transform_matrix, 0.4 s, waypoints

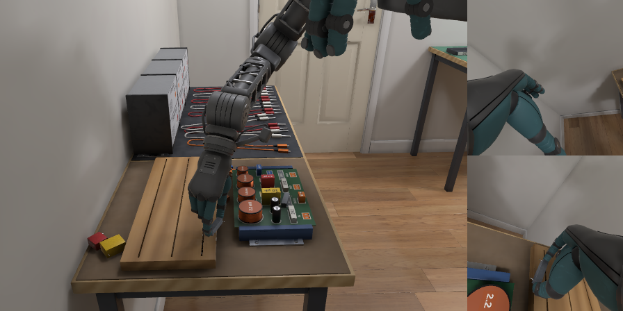R 476 -75 54, 2 -2 -100, 73 68 1, 26, tips 15 19 124, 16 75 125, 7 45 63, -10 42 56. L 448 242 459, 0 0 -100, -100 0 0, 96, tips 15 12 123, 21 -106 124, 4 -106 125, -13 -107 122. Base. Camera 702 497 514, -38 -81 -45, -90 43 -1
right matrix: -0.681 0.731 0.025 0.476 0.731 0.682 -0.018 -0.075 -0.030 0.006 -1.000 0.054; gripper: 0.026; thumb: 0.015 0.019 0.124; index: 0.016 0.075 0.125; middle: 0.007 0.045 0.063; ring: -0.010 0.042 0.056
left matrix: 0.000 -1.000 0.000 0.448 -1.000 0.000 0.000 0.242 0.000 0.000 -1.000 0.459; gripper: 0.096; thumb: 0.015 0.012 0.123; index: 0.021 -0.106 0.124; middle: 0.004 -0.106 0.125; ring: -0.013 -0.107 0.122
base: 0.000 0.000 0.000

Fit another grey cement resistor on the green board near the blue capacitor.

right matrix: -0.461 0.887 0.025 0.502 0.887 0.461 -0.026 -0.108 -0.035 0.010 -0.999 0.053; gripper: 0.011; thumb: 0.016 0.034 0.121; index: 0.017 0.061 0.122
left matrix: 0.000 -1.000 0.000 0.449 -1.000 0.000 0.000 0.242 0.000 0.000 -1.000 0.459
